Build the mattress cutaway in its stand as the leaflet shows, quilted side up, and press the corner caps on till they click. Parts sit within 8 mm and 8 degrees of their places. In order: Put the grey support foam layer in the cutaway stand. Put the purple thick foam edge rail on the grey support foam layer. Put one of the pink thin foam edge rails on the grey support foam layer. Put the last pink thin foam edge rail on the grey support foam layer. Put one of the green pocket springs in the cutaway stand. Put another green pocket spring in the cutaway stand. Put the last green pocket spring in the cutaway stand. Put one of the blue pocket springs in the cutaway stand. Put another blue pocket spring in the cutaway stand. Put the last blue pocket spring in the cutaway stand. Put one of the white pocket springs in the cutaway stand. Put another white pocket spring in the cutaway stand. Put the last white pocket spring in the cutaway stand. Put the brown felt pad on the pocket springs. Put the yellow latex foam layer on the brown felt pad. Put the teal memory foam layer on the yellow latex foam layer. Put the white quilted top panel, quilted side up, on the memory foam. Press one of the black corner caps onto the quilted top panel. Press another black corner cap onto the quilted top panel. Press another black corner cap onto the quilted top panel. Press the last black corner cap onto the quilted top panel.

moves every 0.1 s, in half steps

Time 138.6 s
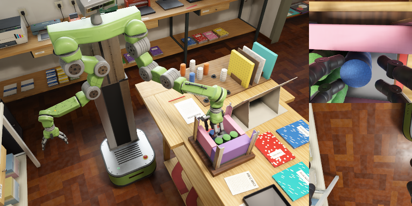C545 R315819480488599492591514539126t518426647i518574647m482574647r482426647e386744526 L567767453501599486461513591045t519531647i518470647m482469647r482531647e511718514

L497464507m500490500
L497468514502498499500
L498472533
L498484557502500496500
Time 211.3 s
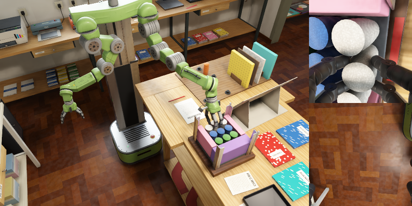C545 R331819536488599492591514539126t518426647i518574647m482574647r482426647e401740582 L572770469515594469463534586025t519520646i518479647m482480646r482521647e521716553

Lt499493497i501510497m501508497r501489496
Lt500498499i500504499m500503499r500496499
Lt500501500i500499500m500499500r500501500
Lt500501500i500499500m500499500
Lt500502500i500498500m500498500r500502500
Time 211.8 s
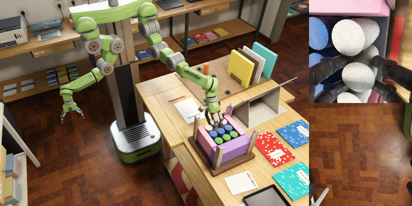C545 R331819536488599492591514539126t518426647i518574647m482574647r482426647e401740582 L572770469515594469463534586028t519522647i518477647m482478646r482522647e521716553

Lt500502500i500498500m500498500r500503500
Lt500506500i500494500m500494500r500507500
Lt500507500i500492500m500492500r500508500
Li500495500m500494500r500505500
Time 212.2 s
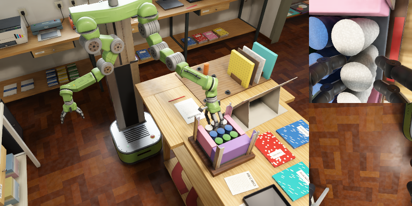C545 R331819536488599492591514539126t518426647i518574647m482574647r482426647e401740582 L572770469515594469463534586040t519528647i518472647m482472646r482528647e521716553

Lm500498501
hold
Lm500501500
hold
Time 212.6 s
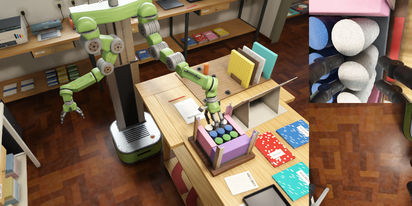C545 R331819536488599492591514539126t518426647i518574647m482574647r482426647e401740582 L572770469515594469463534586044t519530647i518470647m482470647r482530647e521716553

hold
hold
L498488504
L496476505
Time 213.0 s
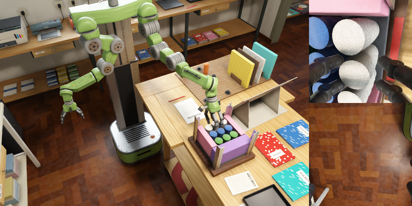C545 R331819536488599492591514539126t518426647i518574647m482574647r482426647e401740582 L572768469516594469463534586044t519530647i518470647m482471646r482530647e520716553

L497466507497498502500
L497466514493496505500
L499474534488492508500
L501488558483490511500
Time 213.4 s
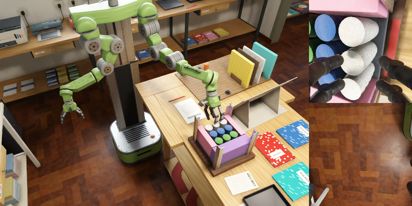C545 R331819536488599492591514539126t518426647i518574647m482574647r482426647e401740582 L572763473513592464458538582044t519530647i518470647m482471646r482530647e520717557

L503496583477488516500
L504500601475486520500
L505504610475484520500
L505506610475484520500e479554594
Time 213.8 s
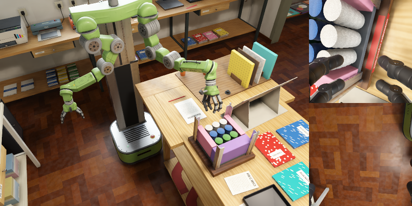C545 R331819536488599492591514539126t518426647i518574647m482574647r482426647e401740582 L573763493508586449445546569044t519530647i518470647m482471646r482530647e517729575

L506508608477484520500e478548588
L507508606477484520500e476540582
L507508599479486519500e474530571
L505508589481488515500e474524561
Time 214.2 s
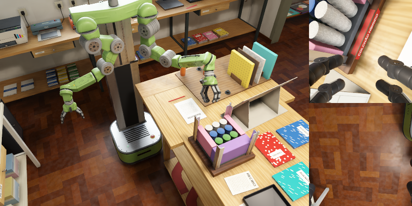C545 R331819536488599492591514539126t518426647i518574647m482574647r482426647e401740582 L574764513503577436432548555044t519530647i518470647m482471646r482530647e511738592

L502504564486492512500e481516542
L501502540491494508500e488510525
L499502520e495504511
Le498500504
